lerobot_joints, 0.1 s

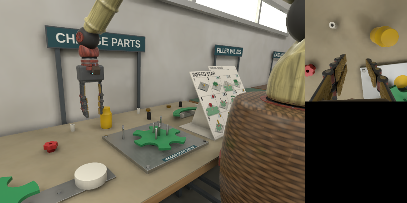R joints 2 39 22 76 0 43 28, 698 -17 927, -2 0 -100, -49 -87 1, 45. Torso joints 307. Base. Camera 182 525 1140, 41 -88 -23, -90 -43 2
{"j1.pos": 1.6, "j2.pos": 38.6, "j3.pos": 22.5, "j4.pos": 76.2, "j5.pos": -0.1, "j6.pos": 43.3, "j7.pos": 27.8, "grip.pos": 34, "t1.pos": 306.7, "forward.pos": 0.0, "left.pos": 0.0, "turn_left.pos": 0.0}

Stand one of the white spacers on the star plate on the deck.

{"j1.pos": 1.0, "j2.pos": 48.5, "j3.pos": 17.9, "j4.pos": 64.4, "j5.pos": -0.2, "j6.pos": 49.4, "j7.pos": 28.9, "grip.pos": 34, "t1.pos": 306.7, "forward.pos": 0.2, "left.pos": 0.0, "turn_left.pos": 0.0}
